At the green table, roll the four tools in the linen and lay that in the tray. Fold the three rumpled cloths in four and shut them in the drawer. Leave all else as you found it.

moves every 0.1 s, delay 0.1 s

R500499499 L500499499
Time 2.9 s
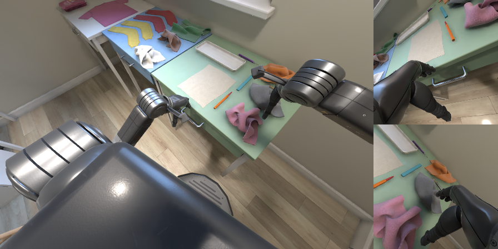C562 R573604320500600500554500584096t515488623i521606624m504606625r487607622l472604602e616567244 L490631328500600500446500416096t515512623i521394624m504394625r487393622l472396602e421624271 E533556

Lm500502500
Li498500500m500519499r500511501l500502501
Li496500500m500544485r500542494l502524507
Li495500500m501554462r502563467l506554496
Lm502539457r503549448l507560468
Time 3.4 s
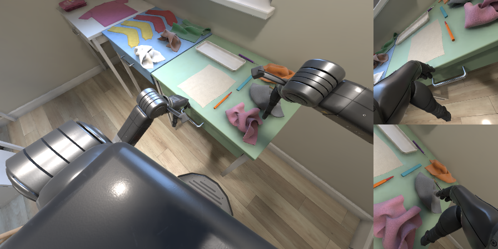C562 R573604320500600500554500584096t515488623i521606624m504606625r487607622l472604602e616567244 L490631327500600500446500416085t515512623i518395624m504429616r487425619l473412608e421624271 E533556

Li498500500m502516470l505537455
Lm501504488l501510466
Lm500501494
Lm500500496r500500498l500498495
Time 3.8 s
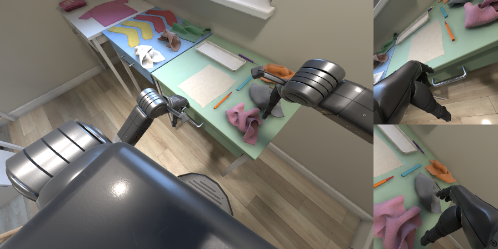C562 R573604320500600500554500584096t515488623i521606624m504606625r487607622l472604602e616567244 L490631327500600500446500416071t515512623i515395624m506456578r490460571l478462564e421624271 E533556

Rm500498500 Lm500500497r500499496l501499497
Ri498500500m500481499r500489501l500498501
Ri496500500m500456485r500458494l502476507 Lr500500498
Ri495500500m502446462r502437467l506446496 Lr500500499
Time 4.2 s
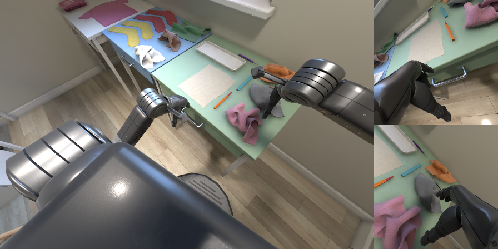C562 R573604320500600500554500584096t515488623i520606624m504593625r487598622l472602604e616567244 L490631327500600500446500416072t515512623i515394624m506456575r490459567l479461560e421624271 E533556

Rm502460457r503451448l507440468
Ri498500500m502484470l505463455
Rl501490466
Rm500499494l500500486
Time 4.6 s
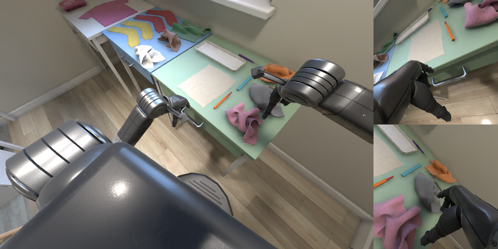C562 R573604320500600500554500584071t515488623i516605624m506544579r490540572l479537570e616567244 L490631327500600500446500416072t515512623i515394624m506456575r490460566l479461560e421624271 E533556

Ri500499500m500500496r500501495l500501494
R505499497t500503501i500497501m500500497 L502494501t500498501i500502501
R512499493t500512503i500489503m500500497r500500496l501501497 L504486503t500490503i500510503m500500498r500500498l500500498
R521498488t500504501i500497501m500500499r500500499l500500499 L508476506500501500500t500498501i500502501m500500499r500500499l500500499
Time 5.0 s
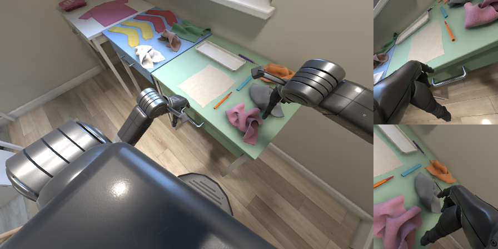C562 R574604319500600500554500584069t515490624i515603625m506544575r490540567l479539560e618566242 L490629328500600500446500416070t515511623i515396624m506456574r490460566l479461560e423625274 E533556

R529498484t500503501i500494501 L512468509500502500500t500495500i500504500
R533498481t500511502i500484501m500500498r500500498l500501498 L515468510500506500500m500500501r500500501l500500501
R535499480t500502500i500499500m500500501r499500500l501500500 L517473511500511500500t500496500i500502499e515490541
R534498481t500510501i500493501m500500499r500500499l501500500 L517482510500515500500t500492500i500504499e503485536
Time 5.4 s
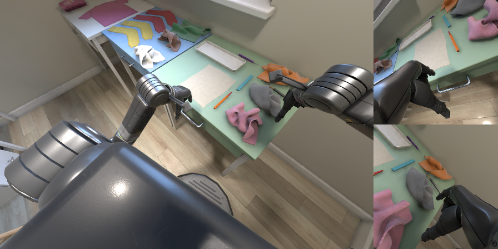C562 R586604313500600500554500584051t515500626i515588627m506544573r490540565l479539558e624565230 L495618332500600500441500419058t515504625i515406627m506456574r490460566l479461559e430623290 E533556

R533498481t500494498i500505498m500500502r500500501l500500501 L516487509501516500500t500495501i500501500m500500499r500500499l500500499e494481532
R533497481t500498498m500500501l500500501 L516490509501516500500t500484502i500514501m500500497r500500497l500500497e495483526
R533498481t500498498i500503498 L515491508500515500500t500498499i500496498m500500501r499500500l500501500
R534498481t500505499i500496496 L516492508500516499500t500499495i500499497m500500501r500500501l500500501
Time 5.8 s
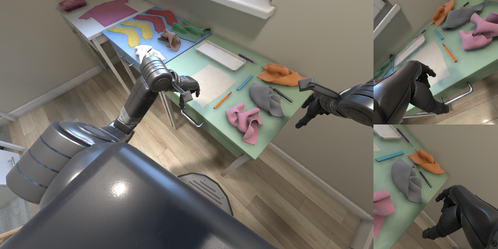C562 R599603306500600500554500584054t515499625i515592625m506544574r490540566l479539559e629564216 L501613336499600500425500434042t515493626i515414628m506456572r490460564l479461558e429616301 E533556

R533498481t500505499i500494494 L516491507500516499500t500499490i500501491m500500502
R533498481t500506495i500494493 L515491508500516500500t500496491i500508489
R533498481t500505493i500496492 L515491508500516500500i499504492
R530498482t500504493i500496492 L514492508500514499500t500496492i500503492
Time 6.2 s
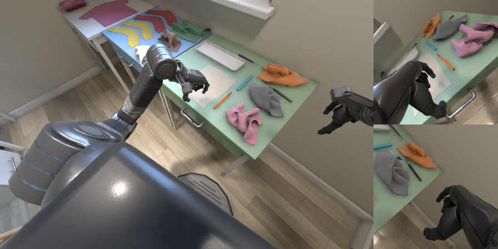C562 R613603298500600500554500584043t516506621i516585618m506544574r490540566l479539559e631563203 L508610339499600500412499452038t516490616i515417617m506456574r490460566l478461559e433613308 E533556

R526497484t500505492i500496493 L512493506500512499500t499494498i500504500m500500499
R521498487t500506491i500497495 L509494505500510500500t500487496i501512497m500500497r500500497l500500498
R516498490t500506499i500495500m500500499 L506495503500508500500t500499499i500502499m500500499r499500500l501500500
R509498494t500511498i501490497m500500497r500500497l500500498 L504496502500505499500t501494498i501506497m500500499r500500499l501500499
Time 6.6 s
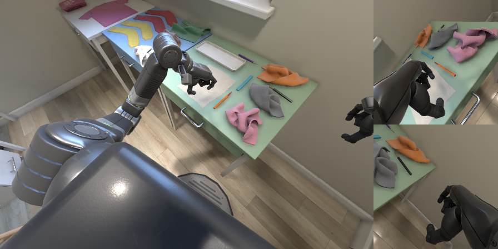C562 R623603293500600500554500584033t516513611i516579610m506544574r490540566l479539559e632561195 L513608342499600500405499468024t515481612i516425613m506456573r490460564l478461558e437610313 E533556

Rt499501500i500498499m501500500r500501500l501500500 Lt501489497i502511496m500500497r500499498l500500498
Rt500504498i501497498m500500499r500500499l500500499 Lt500504497i500496497m500500502r500500501l500500501
R499499500t500495497i499506501m500500502r500500502l500500501 Lt500502497i500498497m500500501r500500501l500500501
Lt500510499i499490499m500500503r500500502l500500502
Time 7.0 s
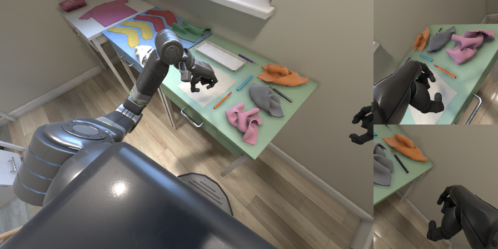C562 R625603292500600500554500584025t515519610i516574608m506544573r490540565l479539559e632561194 L513607343500600500404500471021t516479609i516427609m506457573r490460564l479461558e437610313 E533556

Rr500500501 Li499495500r500500501
Ri500502500
R499498499 L498499499
R498498499
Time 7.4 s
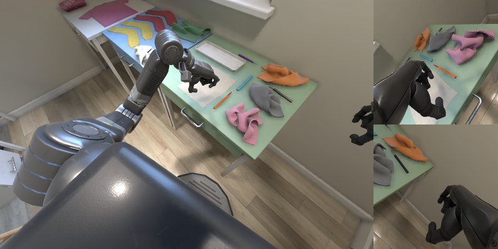C562 R625603292500600500554500584032t516515608i516579609m506544574r490540566l479539559e631561194 L513607342500600500404500470031t516485608i516421609m506456574r490460566l478461559e437610313 E533556

hold
R499498499 L499498499
hold
hold
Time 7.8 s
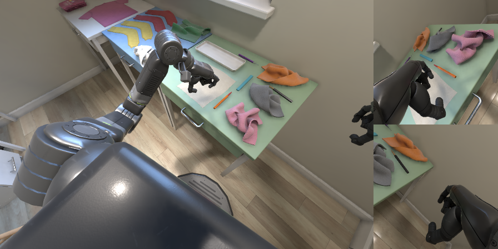C562 R625602292500600500554500584032t516514608i516579609m506544574r490540566l479539559e632561194 L513607342500600500404500470031t516485608i516421609m506456574r490460566l478461559e437610313 E533556

B500501499
B503507496
B507518490
L498500501500500500500 B512531482
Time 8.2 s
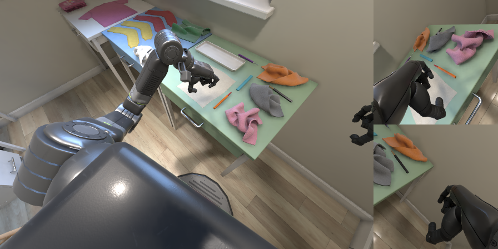C562 R624602292500600500554500584032t516514608i516579609m506544574r490540566l479539559e630561196 L513607343500600500404500470031t516485608i516421609m506456574r490460566l478461559e436610315 E533556

B516542476
R497498503500500500500 B520551471
R499499501 B522558467
B524562464
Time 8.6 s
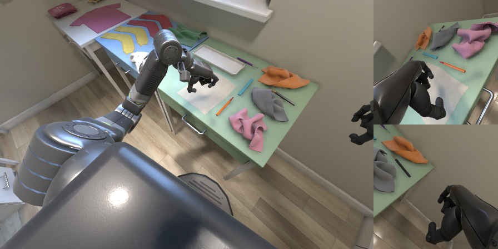C562 R624602292500600500554500584032t516514608i516579609m506544574r490540566l479539559e629561196 L513607343500600500404500470031t516485608i516421609m506456574r490460566l478461559e436610317 E533556

B525563463
B525562464
B523558466
B520551470
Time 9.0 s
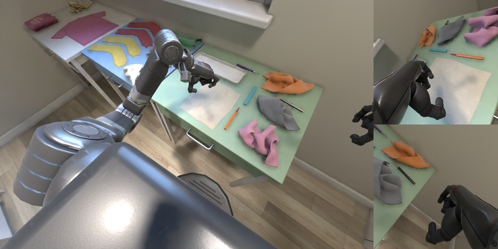C562 R625602291500600500554500584032t516514608i516579609m506544574r490540566l479539559e630561195 L513607342500600500404500470031t516485608i516421609m506456574r490460566l478461559e437610316 E533556

B516542475
B512531482
B507519489
hold
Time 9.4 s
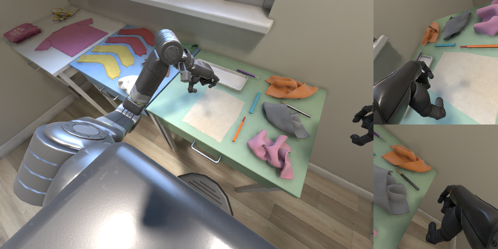C562 R625602291500600500554500584032t516514608i516579609m506544574r490540566l479539559e632561193 L513607342500600500404500470031t516485608i516421609m506456574r490460566l478461559e438610313 E533556

hold
hold
hold
hold
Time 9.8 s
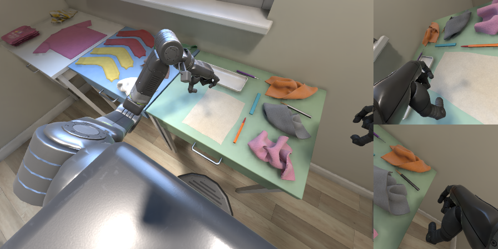C562 R624602292500600500554500584032t516514608i516579609m506544574r490540566l479539559e631561195 L513607342500600500404500471031t516485608i516421609m506456574r490460566l478461559e437610313 E533556

hold
hold
hold
hold
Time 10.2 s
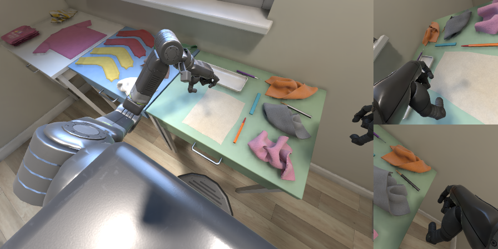C562 R625602292500600500554500584032t516514608i516579609m506544574r490540566l479539559e632561194 L513607342500600500404500470031t516485608i516421609m506456574r490460566l478461559e437610313 E533556

E488497
E462491
E428483
E400476
E390473
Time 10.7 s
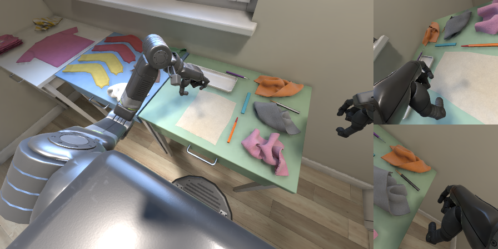C560 R613603310500600500540500592032t516514608i516579609m506544574r490540566l479539559e636562215 L494608342500600500411500455031t516485608i516421609m506456574r490460566l478461559e424610300 E524554

E402476
E432483
hold
hold
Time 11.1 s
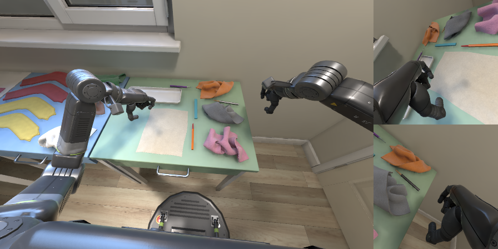C556 R575604343500600500503500600032t516514608i516579609m506544574r490540566l479539559e631563264 L453609329500600500434500425031t516485608i516421609m506456574r490460566l478461559e403612264 E502548

hold
hold
hold
hold
R496500503t500501499i500499498 L506501498500503500500t500499499i500501499
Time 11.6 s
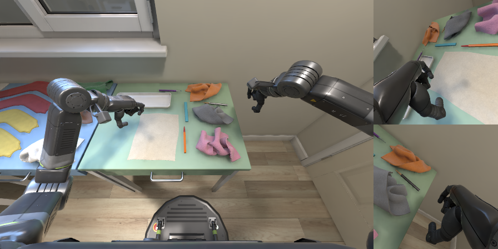C555 R571605345500600500500500600032t516514608i516579609m506544574r490540566l479539559e630563267 L450609327500600500436500423031t516485608i516421609m506456574r490460566l478461559e402612261 E500548

R492501508500501500500t500503500i500497500m500500499 L514502496500507500500t500498499i500502499
R487502514500502500500t500502499i500498499m500500499 L523504495500510500500t500496499i501504499m500500499
R485503518500503500500t500504499i500496499r500500499 L528505494500513500500t500499499i500502499m501500500
R483504520500503500500t501511498i502490497m500500497r500500497l500501498 L531506494500514500500t500497499i500503499m500500499
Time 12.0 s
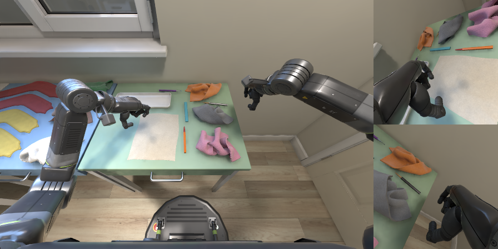C555 R567606351500600500502500600028t516517607i516576608m506544574r490540566l479539559e626565274 L458611326500600500427500432027t516482607i516424608m506456574r490460566l478461559e405613263 E500548

R483504520500503500500t501502499i500498500m500500501r500500501l501500500 L532506494500515500500t500493498i501507498m500500497r500500497l501500498
R483503519501503500500t500501499i500498500m500500501r500500501 L532506493500515500500t500498500i500501500m499500500r500500501l501500500
R484503519501503499500t501504499i501496499m500500499r500500499l500500499 L532506493500514499500t501496499i501504499m500500499r500500499l500500499
R484503519500503499500t500501500i500498500m500500501r500500501l500500501 L531506493501514499500t501502501i500500501m500500502r500500502l500500501
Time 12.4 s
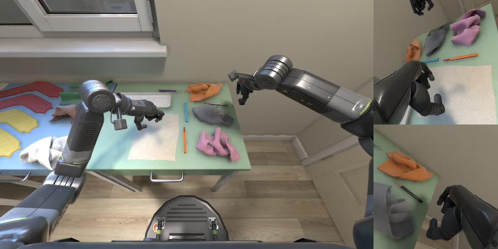C555 R560608359500600500506500600019t516523606i517570607m506544573r490540565l479539559e619566282 L471614323500600500414500448021t516478606i517428607m506456573r490460565l479461559e411614267 E500548

R483503520500503500500t501503499i501495499m500499500r500500499l500500499 L531506494501514500500t500501500i500502500r500500501
R483503519501503500500t500500501i499500501m500500502r500500501l500500501 L531506494500514500500t500493498i501508498m500500499r500500499l500500499e520503510
R483504519501503500500t500503500i500497500m500501500 L531506494500514500500t500496500i500502501m500500501r499500500l500500501e522503511
R484507518501503500500t501509498i501492498m500500498r500501498l500500498 L531506493500515500500t500496500i500503500m500500499r500500499l501500500
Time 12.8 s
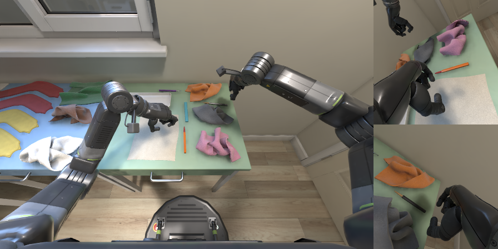C555 R553610367500600500511500599015t517525606i517568607m506543574r490540566l479539559e610568289 L484617321500600500406500466014t517474605i518434606m506456573r490460565l478461559e419615271 E500548

R485510517500503500500t501503501i500498501m500500501r500500501l500500501 L531508493500515500500t500502502i500499502m500500501r500500501l500500501
R487514515500503500500t500502500i500498500m500500501r499500500l501500500 L530511494500514499500t500501500i500501500
R490518512t500497501i500502501r500500501l500500501 L527515495500513499500t501496498i501506498m500500499r500500498l500500498
R493519508t500498500i500499500 L522519495500511500500t501498500i500501500m500500501r500500501l501500500
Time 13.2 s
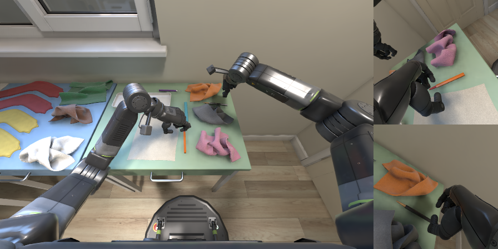C555 R548615373500600499514501599009t517530606i518564607m506543574r490540565l479539559e602570294 L496622319500600500401500486013t517474606i518435607m506457573r490460565l478461559e426616274 E500548

R496517505501501500500i500501501 L516520497500509500500t500496499i500503499m500500499r500500499l501500499
R497512502t500501501 L510517498500506500500t500500501i499498501m500500501r500500501l500500501
R498510501 L506512498500504499500t500499500i500501500
Rt500501500 L503506499t500501501i500498501
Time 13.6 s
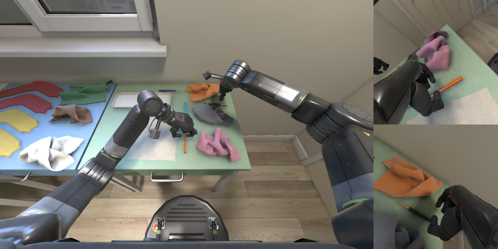C555 R547621375500600500515500599010t517529607i518565608m506544574r490540566l478539559e600573295 L501629318500600500400500496010t517471606i518435607m506457574r490460566l479461559e428617274 E500548

L500502499i500499501
R499498499
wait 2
L499506499
L499513499
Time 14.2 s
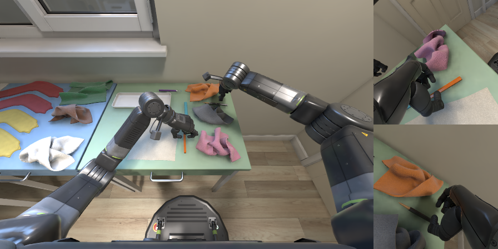C555 R547622375500600500515500599010t517529606i518565608m506544574r490540566l478539559e600573295 L501630318500600500400500496011t517472606i518434608m506457574r490460566l478461559e428618273 E500548

L498517499
L498516499501500500500
L499510499
hold
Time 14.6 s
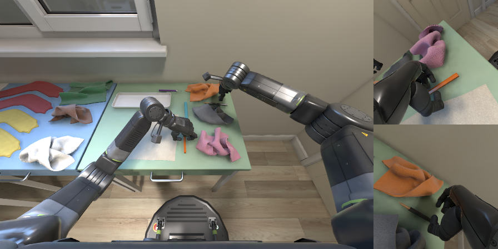C555 R547622375500600500515500599010t517529606i518565608m506544574r490540566l478539559e600573295 L501636318500600500400500496011t517472606i518434608m506457574r490460566l478461559e427619270 E500548

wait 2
L499499499
L499501499
L499502499
L500502499
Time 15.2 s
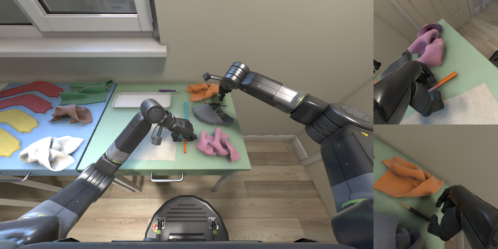C555 R547622375500600500515500599010t517529606i518565608m506544574r490540566l478539559e600573295 L501637318500600501400500496011t517472606i518434608m506457574r490460566l478461559e427620270 E500548

L500502499
L500503499
L500499499
L499499499i499499501
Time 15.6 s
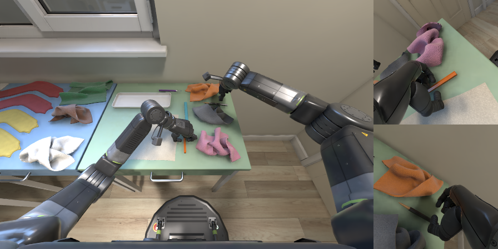C555 R547622376500600500515500599010t517529606i518565608m506544574r490540566l478539559e600573295 L501638318500600501400500496011t517472606i518435607m506457574r490460566l478461559e427620270 E500548

hold
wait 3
Lt500499500i500500501
Lt500495500i500504500
hold
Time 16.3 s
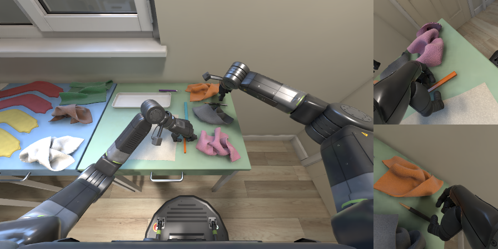C555 R547622375500600500515500599010t517529606i518565608m506544574r490540566l478539559e600573295 L501637318500600501400500496009t517471606i518435608m506457574r490460566l478461559e427620270 E500548

Li500505500
Lt500498500i500504500
Li500504500
Lt500498500i500504500
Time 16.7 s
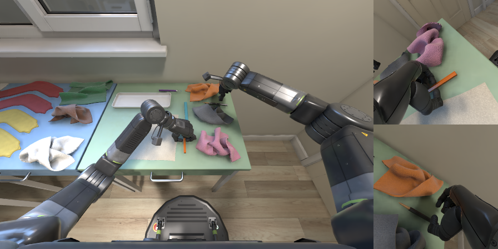C555 R547622375500600500515500599010t517529606i518565608m506544574r490540566l478539559e600573295 L501637318500600501400500496002t517466606i518441607m506457574r490460566l478461559e427620270 E500548

Lt500497500i500504501
Lt500497500i500504501
Lt500500499i500501499
L499501499t501498498i501502498m500500497r500500497l501500498
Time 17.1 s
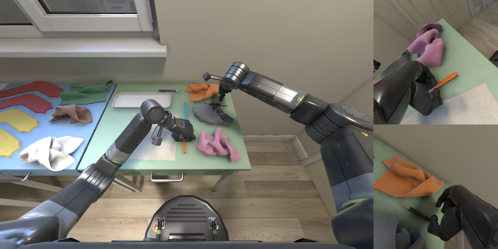C555 R547622375500600500515500599010t517529606i518565608m506544574r490540566l478539559e600573295 L501637318500600501400500496001t517465607i518443608m506457574r490460566l478461559e427620270 E500548

hold
Lt501496499i501504499m500500497r500500497l501500497
Lt500496499m500500497r500500497
Lm500500497r500500497l500500498
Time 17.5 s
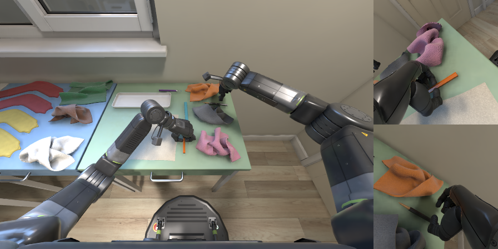C555 R547622375500600500515500599010t517529606i518565608m506544574r490540566l478539559e600573295 L501637318500600501400500496000t518465606i519443607m506457570r490460562l479461556e427620270 E500548

Lm500500497r500500497l500500498
Lm500500497l500499498
hold
Lm500499498r500499498l500499498
hold
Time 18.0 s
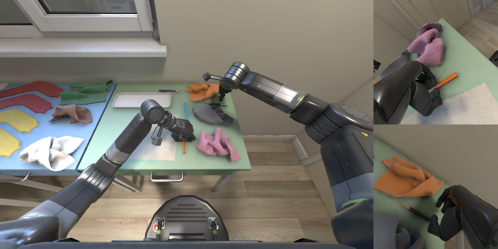C555 R547622375500600500515500599010t517529606i518565608m506544574r490540566l478539559e600573295 L501637318500600501400500496000t517465606i519443607m506456565r490460558l479460553e427620270 E500548

L500499499
R499500499 L500495499m500500499r499498499
L500492499
R500502499 L499489499
R500502499 L499489499
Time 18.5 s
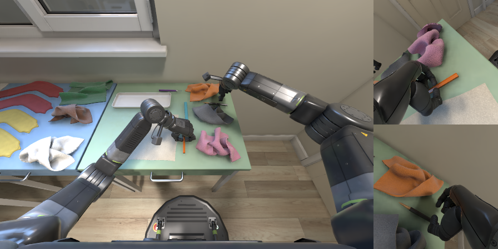C555 R547622375500600500515500599010t517529606i518565608m506544574r490540566l478539559e600573295 L501636318500600501400500496000t517464606i519444608m506456564r490458557l478459552e427619271 E500548

R500503499 L500488499
R499502499 L499490499
R499503499 L497492499500497500500
R499503498 L495495498500493500500
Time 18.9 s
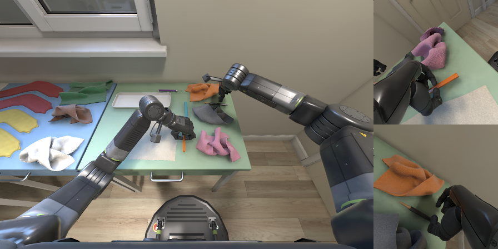C555 R547624375500600500515500599010t517529606i518565608m506544574r490540566l478539559e600574295 L501632318500600501400500496000t517464606i519444608m506456564r490458557l478459552e427618272 E500548

R500503498 L492495497500489500500
R500502499 L490495497500487500500
R500502499 L490495497500486500500
R499503499 L490495497500486500500
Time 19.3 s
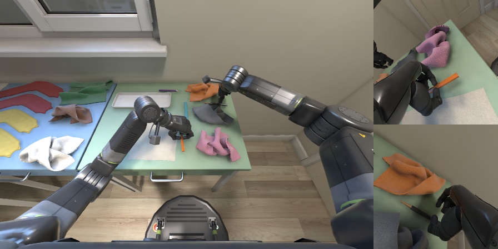C555 R547625375500600500515500599010t517529606i518565608m506544574r490540566l478539559e600575294 L498630317500600500402500480000t517464606i519444608m506456564r490458557l478459552e424620268 E500548

R500503499 L490495497500486500500
R500503499 L490496496500486500500
R500502499 L490497496500486500500
R500502499 L490498496500487501500t501497499i500504498l500499500
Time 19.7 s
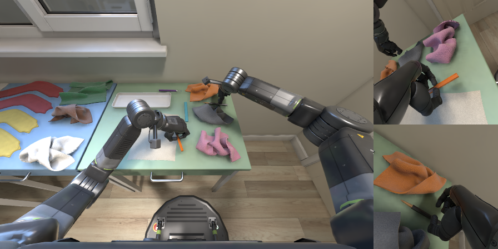C555 R547627375500600500515500599010t517529606i518565608m506544574r490540566l478539559e600575294 L494629316500600500408500461000t517464606i519444608m506456564r490458557l478459552e422621264 E500548

R499502499 L489499497500487501500
R499503499 L489500497500486500500
R499503499 L489500496500486500500
R500503499 L490499496500486500500
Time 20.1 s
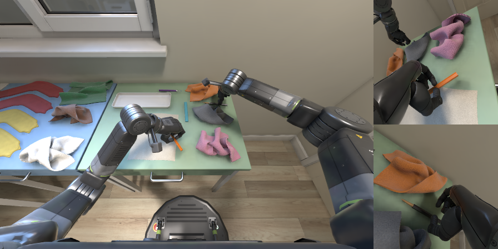C555 R547629375500600500515500599010t517529606i518565608m506544574r490540566l478539559e600576294 L489629315500600500417500444000t518464606i519444608m506456564r490458557l478458552e420623260 E500548

R500503499 L490499496500486500500
R500503499 L490500496500486500500e501506487
R499502499 L490500497501487500500e502506488
R499502499 L490500497501487500500
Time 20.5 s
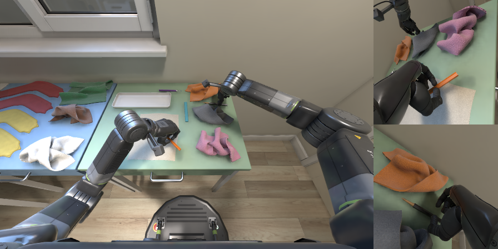C555 R547630375500600500515500599010t517529606i518565608m506544574r490540566l478539559e599577294 L485629314500600500429500429000t518464606i519444608m506456564r490458557l478458552e420625255 E500548

R500503499 L489500497500486501500
R500503499 L489500496500486501500
R500503499 L490499496500486500500
R500502499 L490500496500486500500
